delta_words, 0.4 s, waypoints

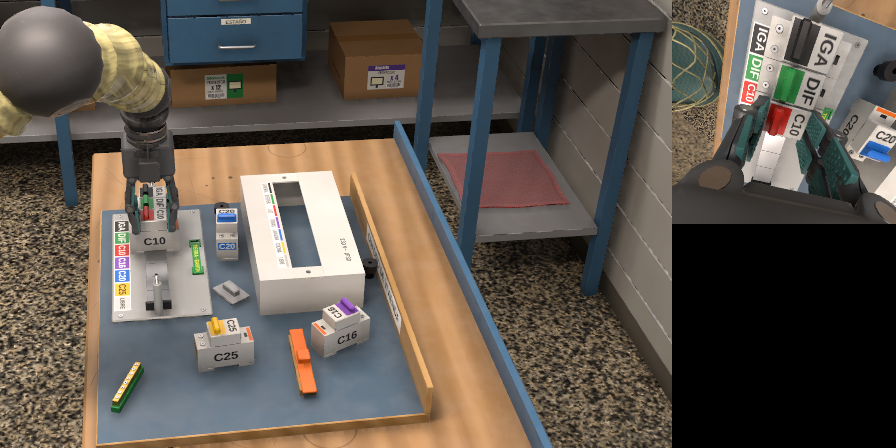R -263 957 1446, 1 100 0, 99 -1 17, 44. Camera 1050, 2 55 83, 100 -4 0

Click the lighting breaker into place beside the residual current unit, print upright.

R down 18 near 1 tipaway 0 close 10
